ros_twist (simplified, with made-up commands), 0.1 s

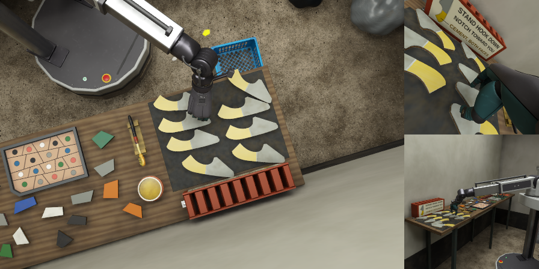R 748 -184 861, -8 -3 -100, 42 -91 0, 26, tips 15 16 122, 15 78 123, 6 36 86, -9 32 78, -18 32 70. Base. Camera 837 -361 2144, -4 8 -100, 90 44 0

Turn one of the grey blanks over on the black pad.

twist: {linear: {x: -0.079, y: 0.055, z: -0.040}, angular: {x: -0.04, y: 0.07, z: -0.35}}
gripper: {position: 0.026}
thumb: {thumb_x: 0.000, thumb_y: 0.000, thumb_z: 0.000}
index: {index_x: 0.000, index_y: 0.000, index_z: 0.000}
middle: {middle_x: 0.000, middle_y: 0.000, middle_z: 0.000}
ring: {ring_x: 0.000, ring_y: 0.000, ring_z: 0.000}
little: {little_x: 0.000, little_y: 0.000, little_z: 0.000}
cmd_vel: {linear: {x: 0.000, y: 0.000}, angular: {z: 0.00}}
